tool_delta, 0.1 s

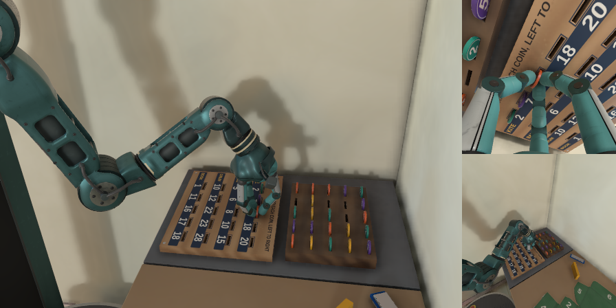R 32 596 812, 3 100 0, -98 3 17, 5, tips 0 -14 153, 8 5 152, -8 4 152. Base. Camera 628, -2 49 87, 100 4 0

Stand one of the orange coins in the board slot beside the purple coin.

R500500493500500500514t500493500i507504500m491505500 B500500500
